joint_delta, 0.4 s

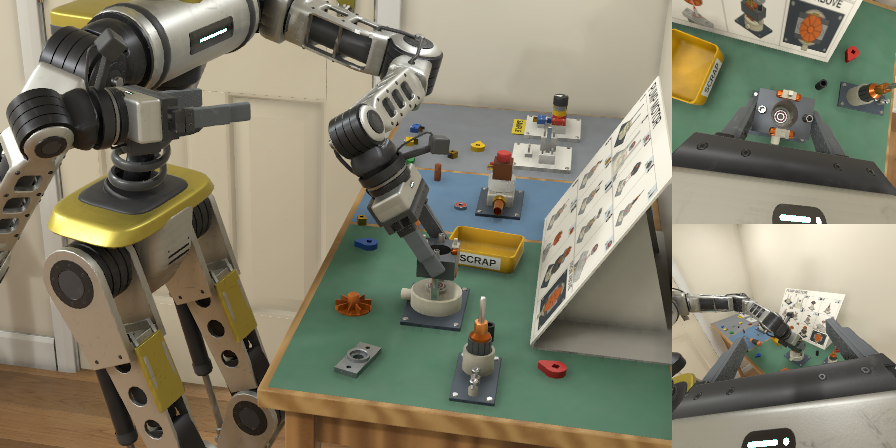R joints -12 42 59 130 -50 79 -40, 295 -292 349, 51 86 -7, 86 -50 13, 110. L joints 76 3 -90 90 -139 95 98, 492 -38 86, 56 13 -82, 23 -97 -1, 70. Torso joints 428. Base. Camera 944 -1324 753, -39 82 -42, 90 43 1

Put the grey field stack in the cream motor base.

R500499501501500500500500 L493500493496492493503490 B500500500
